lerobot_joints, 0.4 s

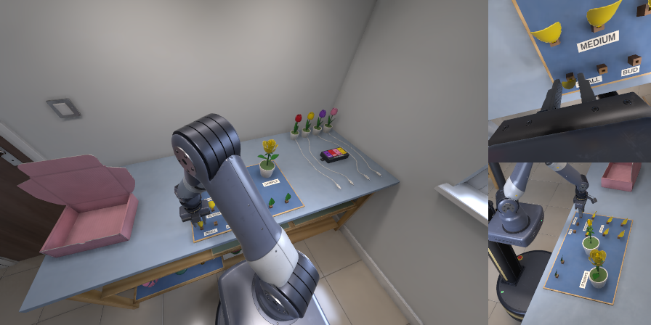R joints -31 43 101 3 40 29, 387 209 54, -7 0 -100, 0 -100 0, 31. Torso joints 523. Base. Camera 18 128 751, 67 -23 -70, -32 -95 0
{"j1.pos": -31.2, "j2.pos": 42.6, "j3.pos": 101.0, "j4.pos": 3.4, "j5.pos": 39.9, "j6.pos": 28.8, "grip.pos": 28, "t1.pos": 522.7, "forward.pos": 0.0, "left.pos": 0.0, "turn_left.pos": 0.0}

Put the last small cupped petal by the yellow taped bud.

{"j1.pos": -31.1, "j2.pos": 42.8, "j3.pos": 101.1, "j4.pos": 3.4, "j5.pos": 39.6, "j6.pos": 28.7, "grip.pos": 25, "t1.pos": 522.7, "forward.pos": 0.0, "left.pos": 0.0, "turn_left.pos": 0.0}
